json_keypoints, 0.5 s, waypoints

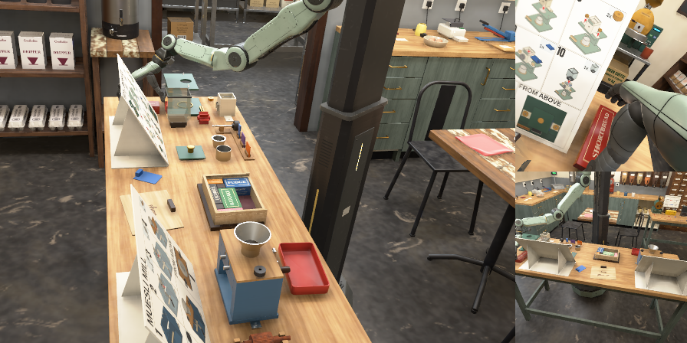R 715 251 54, -17 13 -98, 58 81 0, 115, tips 20 -30 137, 27 142 138, 5 143 139, -16 144 134. Base. Camera -859 1421 883, 53 -68 -50, -74 -66 11
{"arm": {"points": [735.7, 235.6, 171.3, 675.3, 196.3, 53.9, 754.3, 306.0, 54.4], "thumb": [19.6, -30.2, 137.3], "index": [27.2, 142.1, 137.8], "middle": [5.4, 143.0, 139.0], "ring": [-16.4, 143.6, 134.5]}, "base": [0.0, 0.0, 0.000]}

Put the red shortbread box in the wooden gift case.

{"arm": {"points": [732.8, 234.8, 149.6, 672.3, 195.5, 32.3, 751.4, 305.2, 32.7], "thumb": [19.6, -25.2, 140.3], "index": [27.1, 134.3, 143.3], "middle": [5.5, 133.1, 145.4], "ring": [-16.4, 133.7, 140.8]}}
